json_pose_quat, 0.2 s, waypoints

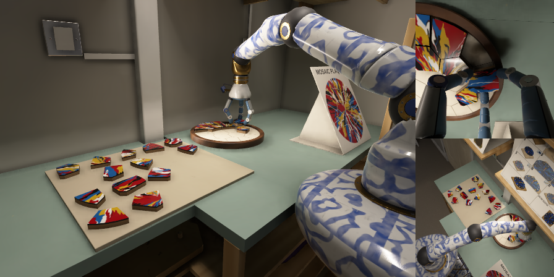R 644 -228 47, 0 -2 -100, -49 -87 2, 50, tips 0 -32 147, 29 16 147, -29 17 147. Base. Camera 28 541 294, 68 -66 -32, -69 -72 1
{"arm": {"position": [0.644, -0.228, 0.047], "rotation": [0.009, 0.968, -0.251, 0.004], "gripper": 0.050, "thumb": [0.000, -0.032, 0.147], "index": [0.029, 0.016, 0.147], "middle": [-0.029, 0.017, 0.147]}, "base": [0.000, 0.000, 0.000]}

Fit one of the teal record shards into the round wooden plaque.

{"arm": {"position": [0.645, -0.225, 0.046], "gripper": 0.036, "thumb": [0.000, -0.026, 0.145], "index": [0.022, 0.012, 0.145], "middle": [-0.023, 0.011, 0.145]}}
